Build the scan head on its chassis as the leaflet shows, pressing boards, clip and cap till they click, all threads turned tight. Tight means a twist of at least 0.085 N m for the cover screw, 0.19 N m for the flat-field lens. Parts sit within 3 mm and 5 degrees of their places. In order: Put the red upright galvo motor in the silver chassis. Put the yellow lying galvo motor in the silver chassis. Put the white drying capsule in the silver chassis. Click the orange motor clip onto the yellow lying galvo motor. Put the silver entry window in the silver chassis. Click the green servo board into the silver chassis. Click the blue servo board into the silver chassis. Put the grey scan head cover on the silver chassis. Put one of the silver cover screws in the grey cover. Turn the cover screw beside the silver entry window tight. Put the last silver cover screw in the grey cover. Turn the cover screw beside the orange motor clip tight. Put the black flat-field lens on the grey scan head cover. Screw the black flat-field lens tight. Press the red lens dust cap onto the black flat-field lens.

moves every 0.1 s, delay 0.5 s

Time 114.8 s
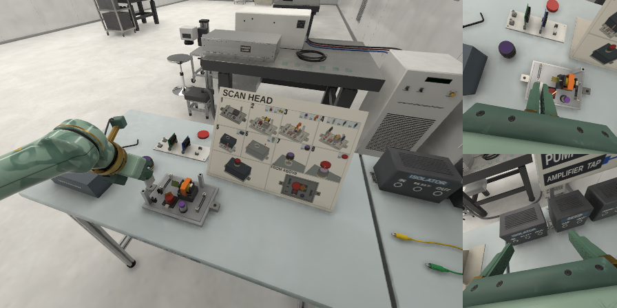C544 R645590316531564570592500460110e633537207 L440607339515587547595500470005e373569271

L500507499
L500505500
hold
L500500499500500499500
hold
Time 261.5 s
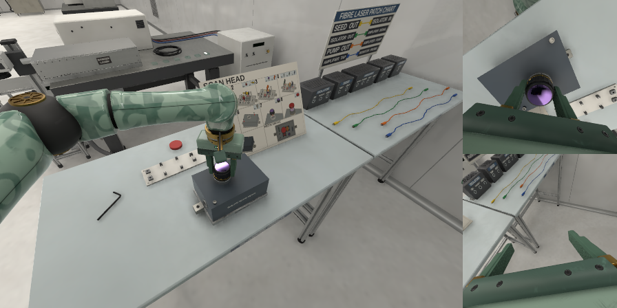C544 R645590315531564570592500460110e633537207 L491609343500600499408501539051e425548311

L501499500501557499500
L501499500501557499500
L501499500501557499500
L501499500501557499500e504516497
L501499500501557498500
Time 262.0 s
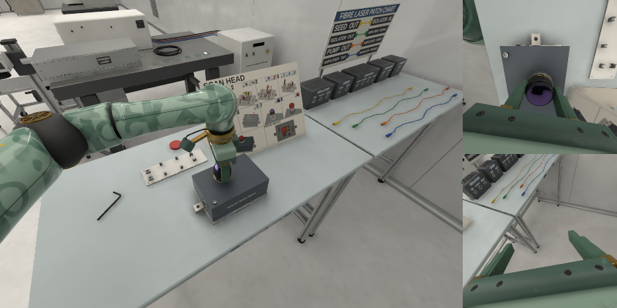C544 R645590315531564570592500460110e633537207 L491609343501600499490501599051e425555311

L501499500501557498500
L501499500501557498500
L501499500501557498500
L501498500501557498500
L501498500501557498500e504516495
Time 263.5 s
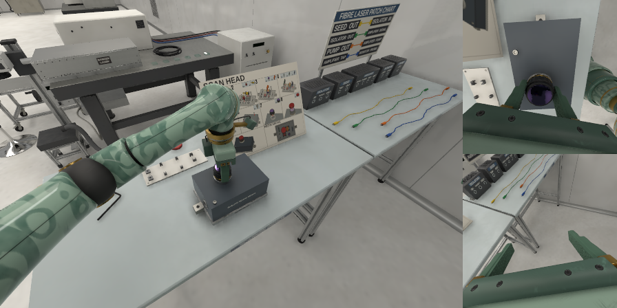C544 R645590315531564570592500460110e633537207 L491609343501600499511499401051e432575306

L499500500500476500500e498498501
L499500499499455500500
L500499499499445500500
L500499500499443500500
L500500500499442500500e495489503
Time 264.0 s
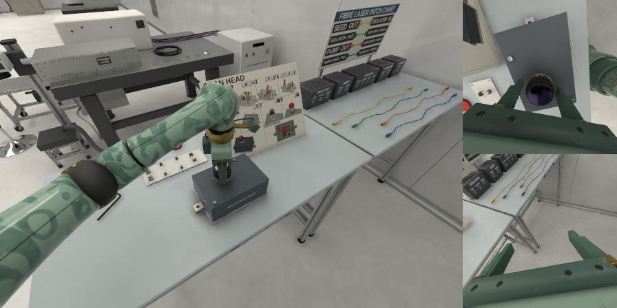C544 R645590315531564570592500460110e633537207 L491609343502600499508499400065e432575306

L499500499499442500500
L500499499499443500500
L500499500499443501500
L499500500499442501500
L499500499499442500500
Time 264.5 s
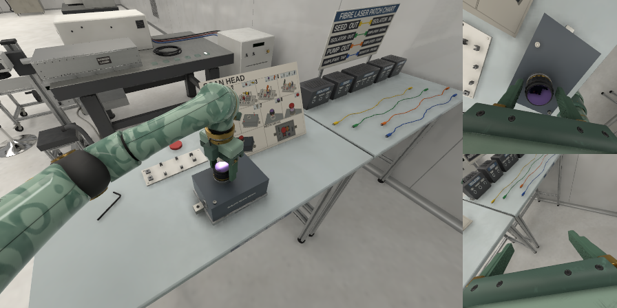C544 R645590316531564570592500460110e633537207 L491609343502600499587498451065e429569308

L500499499499443500500
L500499500499443500500e498490502
L500499500499443500500
L500499499499443500500
L499499499499442501500
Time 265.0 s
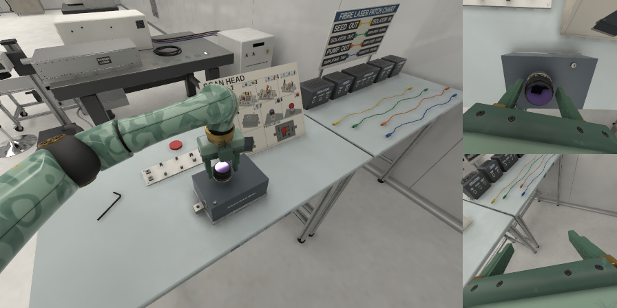C544 R645590316531564570592500460110e633537207 L491609343502600499584499554065e426562309

L499500500499442501500
L500499500499443500500
L500499499499443500500
L499500499499442500500
L500500499499443500500
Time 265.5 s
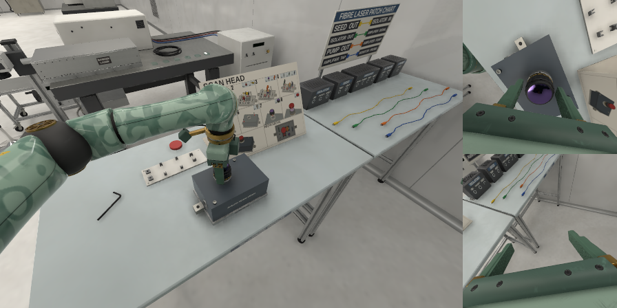C544 R645590316531564570592500460110e633537207 L491609343502600500493500600065e425555311

L500499500499443500500
L500499500499443500500
L499499499499442500500
L500499499499442500500
L500499500499443500500
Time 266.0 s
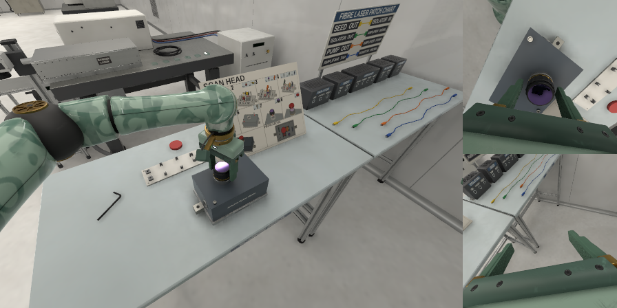C544 R645590316531564570592500460110e633537207 L491609343502600500409502541065e425547311

L500500500499447500500
L500500500499466500500
L500499499500488500460
L500499499500499500460
L499499500500501500460
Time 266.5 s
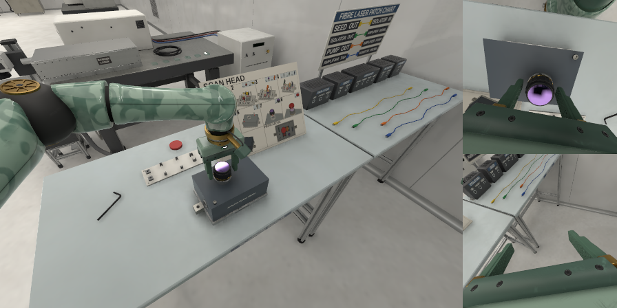C544 R645590316531564570592500460110e633537207 L491609343502600500421501439065e426539312

L500499500500500500490
L500499500500500500490
L500499500500500500490
hold
hold
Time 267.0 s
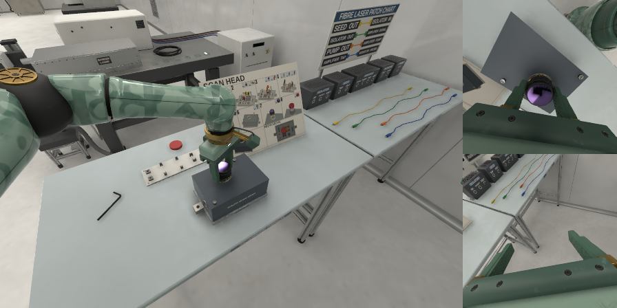C544 R645590316531564570592500460110e633537207 L491609343502600500443501418051e427537312

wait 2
L500499500500524500500
L500499500501548500500
L500499500501557499500
L500499500501557499500
L500499500501557499500
L500499500502557498500
L501499500502557498500
L501499500501557498500
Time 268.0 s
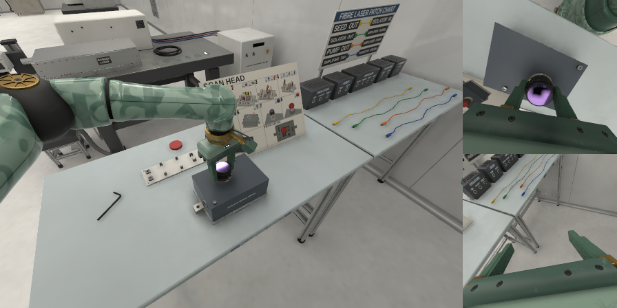C544 R645590316531564570592500460110e633537207 L491609343501600499413501451051e426541312

L501499500501557498500
L501499500501557498500
L501499500500557498500e499518498
L501499500500557499500
L501499500501557499500
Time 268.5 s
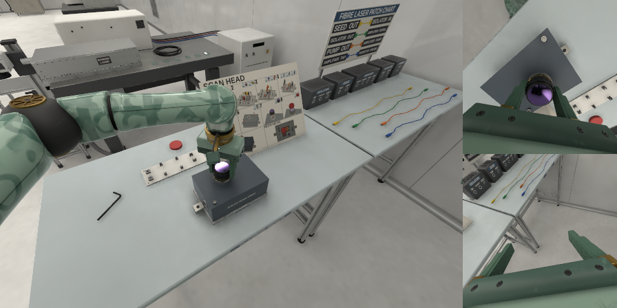C544 R645590316531564570592500460110e633537207 L491609343501600499415501553051e425549311

L501498500501557499500
L501498500501557499500
L501498500501557498500
L501498500501557498500
L501498500501557498500
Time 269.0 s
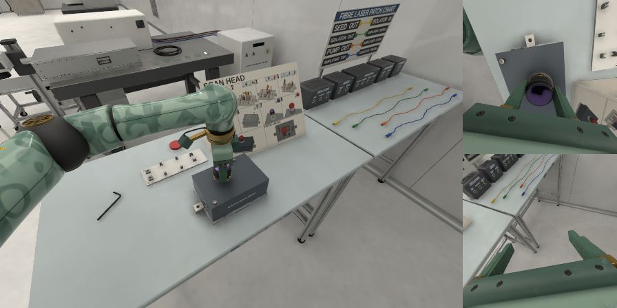C544 R645590315531564570592500460110e633537207 L491609343501600499506501600051e425556310

L502498500501557498500e504516496
L502498500501557498500
L502498500501557498500
L501498500501557498500
L501498500501557498500
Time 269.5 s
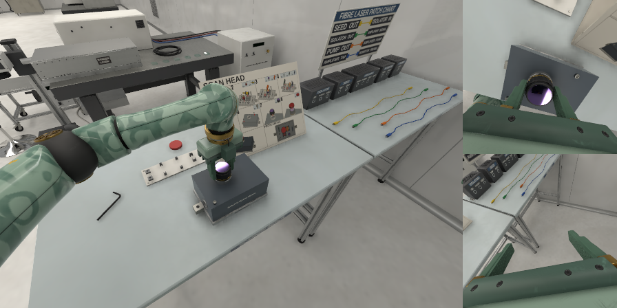C544 R645590315531564570592500460110e633537207 L491609343501600499590500543051e427563309

L501498500501557498500
L501498500501557498500e506516494
L501498500501553498500
L501498500500533498500
L501498500500512499514
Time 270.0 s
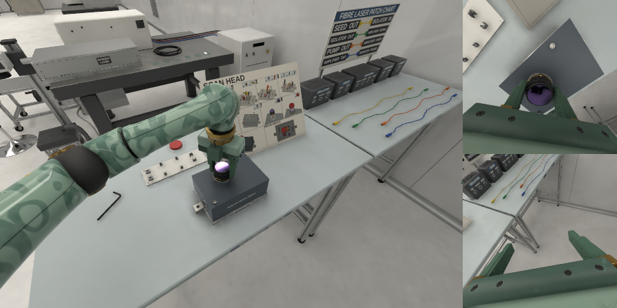C544 R645590315531564570592500460110e633537207 L491609343500600499581500441051e430570307

hold
hold
hold
L499500499500496499500
L499499499500476500500
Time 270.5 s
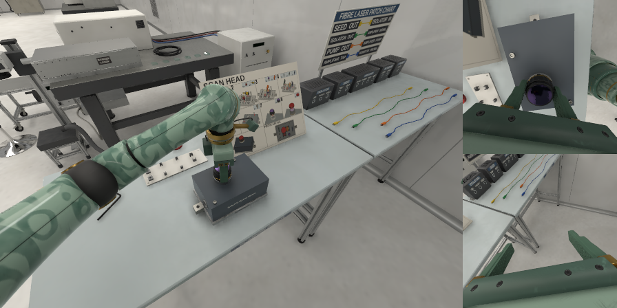C544 R645590316531564570592500460110e633537207 L491609343501600500512499401056e432575306

L499499500499454500500
L499499500499444500500e494489504
L500500499499443500500
L500500499499443500500
L500499500499442500500
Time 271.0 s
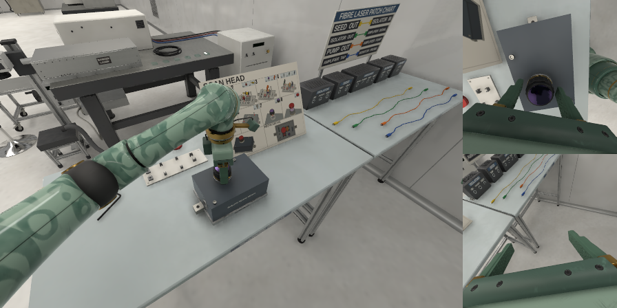C544 R645590316531564570592500460110e633537207 L491609343502600500518499402065e431574306

L500499500499442500500
L499500500499443500500
L499500499499443500500
L500499499499443500500e499490503
L500499499499443501500
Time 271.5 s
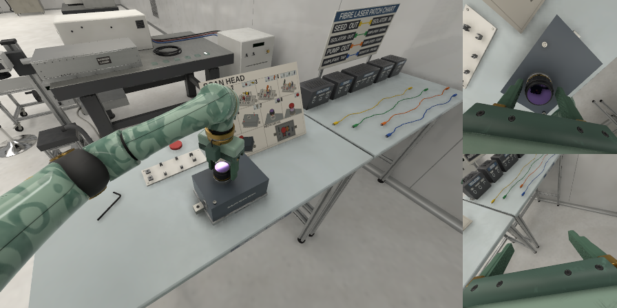C544 R645590315531564570592500460110e633537207 L491609343502600499594498465065e428567308

L500499500499442501500
L500499500499442500500
L499500500499443500500
L499500499499443500500
L500499499499443500500
